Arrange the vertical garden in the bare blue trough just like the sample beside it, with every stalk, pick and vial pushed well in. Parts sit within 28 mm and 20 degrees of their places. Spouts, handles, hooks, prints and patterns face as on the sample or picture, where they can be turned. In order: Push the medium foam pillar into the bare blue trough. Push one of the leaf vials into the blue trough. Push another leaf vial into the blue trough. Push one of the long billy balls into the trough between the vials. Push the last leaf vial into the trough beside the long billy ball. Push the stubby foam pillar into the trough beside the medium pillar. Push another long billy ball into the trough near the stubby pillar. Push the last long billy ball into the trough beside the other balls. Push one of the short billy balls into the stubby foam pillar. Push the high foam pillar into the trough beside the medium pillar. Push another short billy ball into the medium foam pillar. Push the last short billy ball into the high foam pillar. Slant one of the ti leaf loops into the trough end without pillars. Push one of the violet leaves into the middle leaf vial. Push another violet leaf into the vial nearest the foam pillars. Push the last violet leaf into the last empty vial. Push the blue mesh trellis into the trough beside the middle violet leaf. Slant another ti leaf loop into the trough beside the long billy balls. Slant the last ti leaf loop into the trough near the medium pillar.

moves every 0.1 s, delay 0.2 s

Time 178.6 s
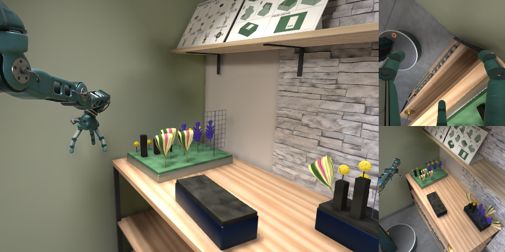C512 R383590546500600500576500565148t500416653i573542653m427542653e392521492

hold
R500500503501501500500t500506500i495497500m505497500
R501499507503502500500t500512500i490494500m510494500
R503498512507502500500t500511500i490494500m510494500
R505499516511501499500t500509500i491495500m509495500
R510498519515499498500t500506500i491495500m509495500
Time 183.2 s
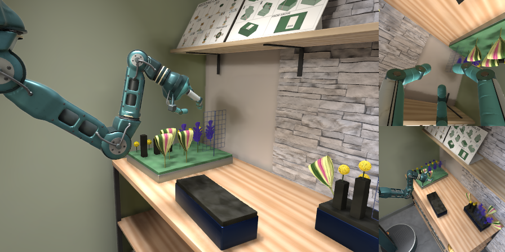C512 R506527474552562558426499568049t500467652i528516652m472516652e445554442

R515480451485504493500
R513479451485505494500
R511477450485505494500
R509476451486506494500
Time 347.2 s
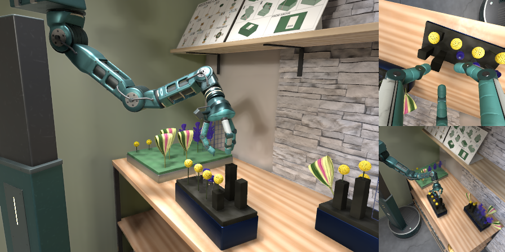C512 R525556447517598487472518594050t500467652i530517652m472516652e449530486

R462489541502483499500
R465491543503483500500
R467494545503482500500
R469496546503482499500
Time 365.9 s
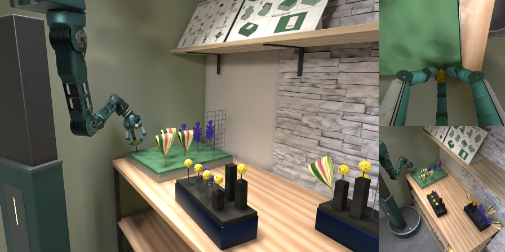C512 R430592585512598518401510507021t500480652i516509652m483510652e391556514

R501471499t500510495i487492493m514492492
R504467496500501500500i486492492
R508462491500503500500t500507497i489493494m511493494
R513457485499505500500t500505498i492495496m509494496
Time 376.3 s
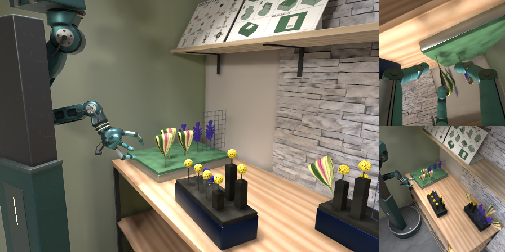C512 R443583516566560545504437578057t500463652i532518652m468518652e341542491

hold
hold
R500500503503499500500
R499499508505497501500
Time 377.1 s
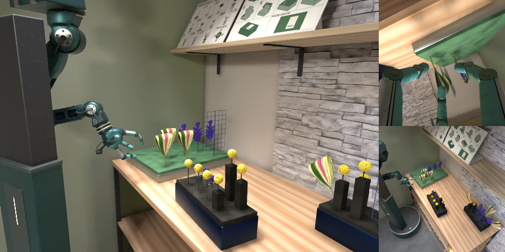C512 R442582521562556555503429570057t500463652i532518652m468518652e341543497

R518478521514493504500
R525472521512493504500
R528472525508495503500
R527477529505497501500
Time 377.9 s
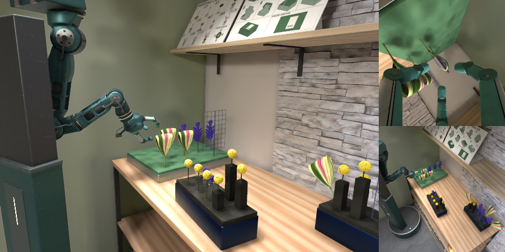C512 R458568543554548569500418557057t500463652i532518652m468518652e371555495

R507500509491510493500
R505499506492510493500
R502497503494508495500
R500497502496506496500
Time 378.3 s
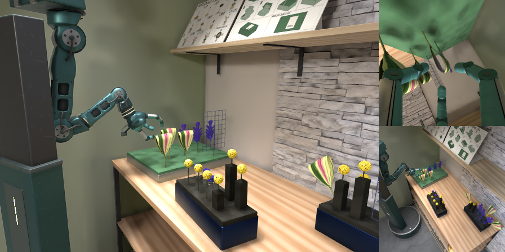C512 R462568548567550554501426567057t500463652i532518652m468518652e377556492

hold
hold
hold
hold
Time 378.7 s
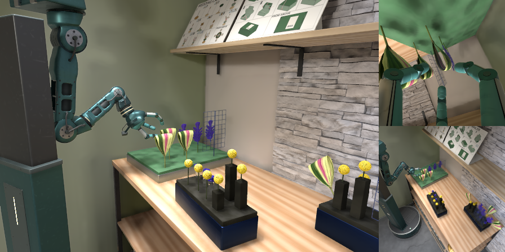C512 R462567548572549549502428570057t500463652i532518652m468518652e379556492

hold
R505503504i499500500m501499500
R510507508t500504500i494497499m506497499
R514510511t500501500i499499500m502499500
R517511513499501500500t500503499i496498499m504498499
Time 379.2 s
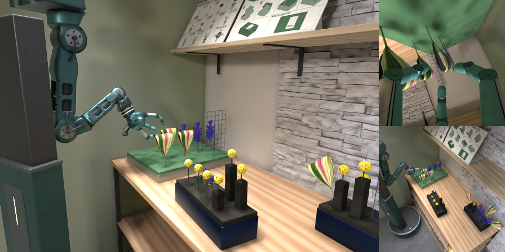C512 R464568550572549549502428570054t500464652i530518652m470517652e380556493

R518512513t500500501i501500501m499501501
R518512513500500500500t500500501
R515511510
R512509508
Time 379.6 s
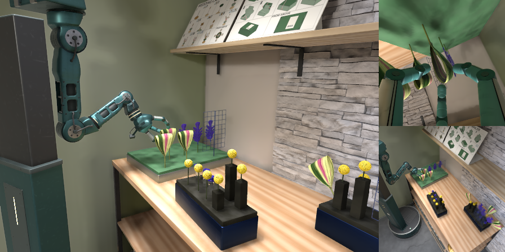C512 R471573555572550548502429570051t500465653i529517652m471517653e386557498

R507505505
hold
hold
hold
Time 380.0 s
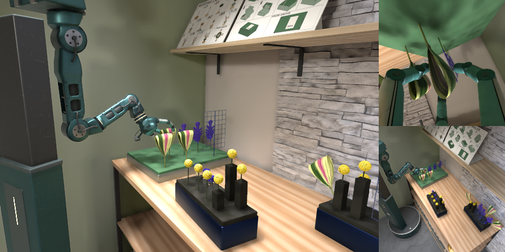C512 R475576558572550548502429570052t500465653i530517653m471517653e388557500

Rt500506500i495497500m506497500
Rt500512500i490494500m510494500
Rt500503499i496498499m504498499
Rt500506497i491495496m509495496
Rt500508496i488493494m511494494
Rt500506498i491495496m507496497
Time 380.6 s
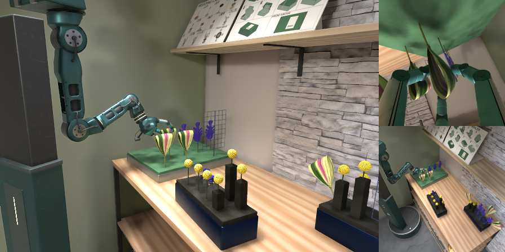C512 R475576558572550548502429570038t500472652i525514653m477513652e388557500

R500496499t500505499i489494496m508496497
R500489499i488493495m508496497
R500482499t500505498
R500478500
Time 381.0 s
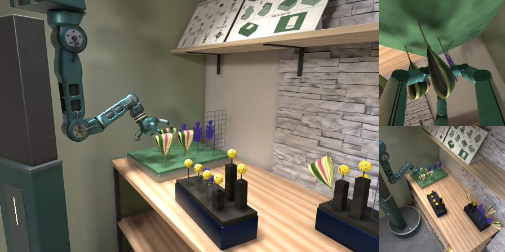C512 R475574558572550548502429570032t500476651i523513652m480511651e388557501

R499475500t500506498i487493495m508496497
R500472500t500506498i486492494m510495496
R501467501500499499500t500507497i484491493m512494494
R504460504500497497500m512494494
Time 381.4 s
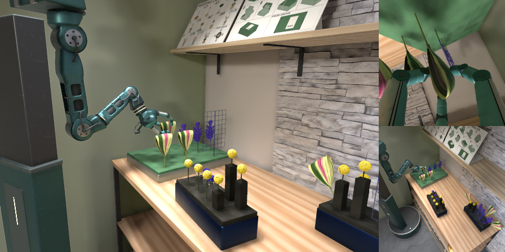C512 R475564557572550548502429570030t500478651i522513651m481511651e392557504

R507454506500494494500t500502499i490495496m507497497
R511450509499491489500m507498497
R515449510497489487500i490495496m507498498
R519450510495489487500i490495496m507498497
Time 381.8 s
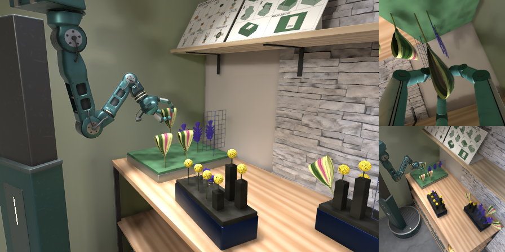C512 R478545560572543554490429570029t500478650i522512651m481511650e400556511

R522453507494489487500i490495496m507498497
R523456503491488488500i490495496m507498497
R523462495489488489500i490495496m507498497
R522470486488489491500i490495496m507498497
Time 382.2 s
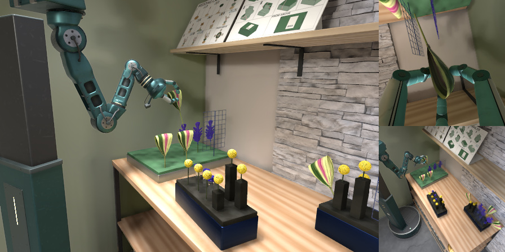C512 R486525563569536562466440573029t500478650i522512651m481511650e414551520

R520479477487489493500i490495496m507498497
R517487472486489495500i490495496m507499497
R513495468485488496500i490495496m507499497
R508501466485488497500i490495496m507499497
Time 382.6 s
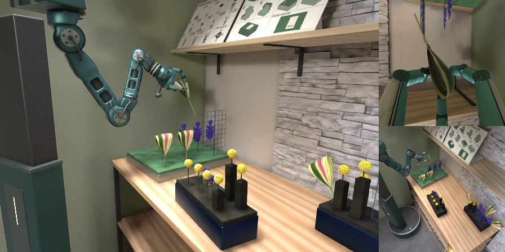C512 R494515555563542566448459575029t500478650i521512651m481511650e427545520

R504507464486488498500i490495496m507499498
R500511463486488500500i490495496m507499498
R496515462486488501500i490495496m507499497
R492519461486487502500i490495496m507499497
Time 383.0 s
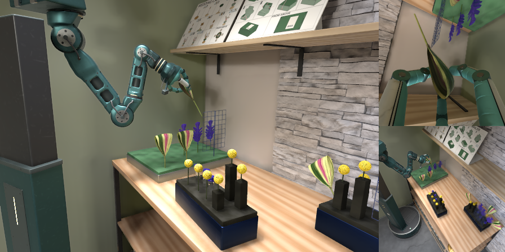C512 R496518540552554566434476571029t500478650i521512651m481511651e432544510

R488524460486487503500i490495496m507499497
R484528459486488504500i490495496m507499498
R483531462487488506500t500504499i488495495m509498497
R485535466488488508500t500505498i487494494m511497496
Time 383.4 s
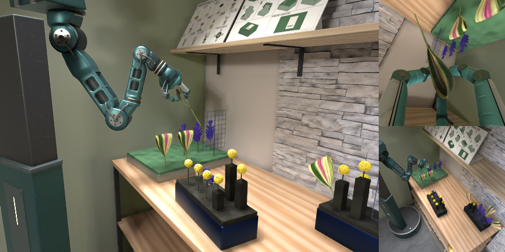C512 R491528523537569562422487562029t500478650i521512651m481511650e430546499

R486538468489488510500t500506498i485493494m512496495
R485540470490488511500i485493494m512497495
R484540471491488512500i485493494m512497495
R483539472492488511500i486493494m512497495
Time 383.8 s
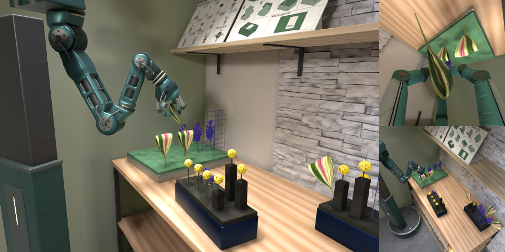C512 R484544509516582555414484549028t500479650i521512651m482510651e424549493

R488536472493488508500i486493494m512497495
R497532473494490504500i486493494m512497495
R504525478496493501500i486493494m512497495
R506519485497496500500i485493494m512497495
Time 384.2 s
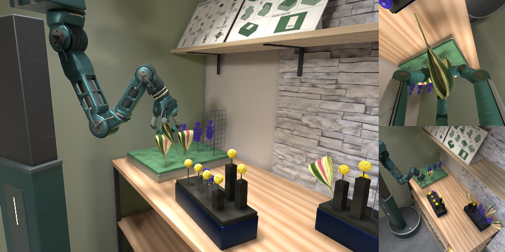C512 R479560497497588548409478536027t500479650i521512651m482510650e419551491

R504512492t500503499i488495495m510499496
R502505497t500501500i490496496m507500498
Ri490496496m507500498
Ri490496495m507500497
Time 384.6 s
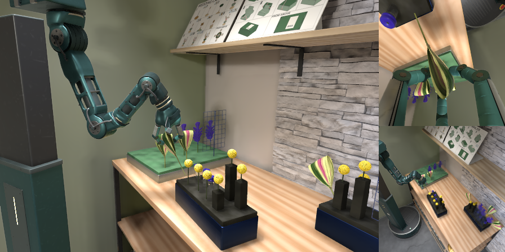C512 R481565492495589545408478533028t500478651i521512651m482510651e418551490

Ri490496496m507500497
R502503498i490496496m507500497
R504509495i490496496m507500497
R506514493499499499500i490496496m508500497
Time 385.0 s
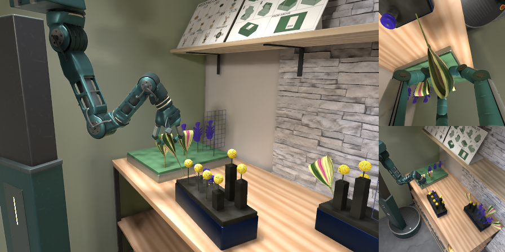C512 R481566492496589545408479533028t500478651i521512651m482511650e418551490

R507517492i490496496m508500498
R507518493498500498500i490496496m508500498
R505519494496501496500i490496496m508500497
R504519495495500495500t500502499i489496496m509499497
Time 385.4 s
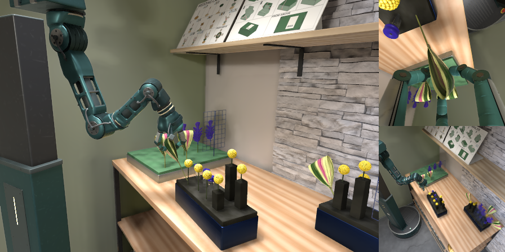C512 R483572489497590544408481533028t500478651i521512651m481511651e417551490

R504518496495500496500t500503498i487495495m511499496
R503513497496500497500t500505498i486494494m512498495
R501508499i485494494m513498495
Rt500505498i485494494m513498495
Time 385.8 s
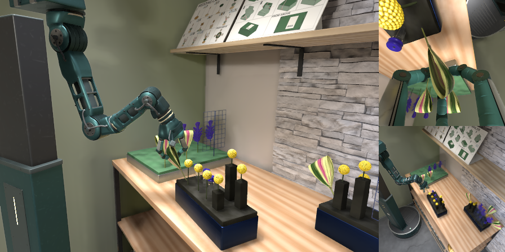C512 R485579487502592538407488534028t500478650i521512651m482511650e413553492

Ri485494493m513498495
Ri485494493m513498495
Rt500502499i492497497m506499498
R499500501t500500501i500500501m500500501
R499499501t500499500i501500500m499501500
R499498501t500498500i501501500m498501500
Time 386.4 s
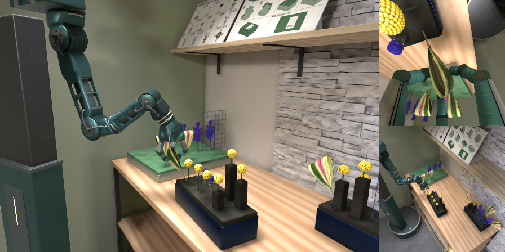C512 R485579487503593537407489534028t500478651i521512651m482511650e412553492

R499496500i501501500m498501500
R499491497t500497500i502501500m497502500
R499484494t500489500i508505500m490506501
R500477491t500486501i510506501m489506502
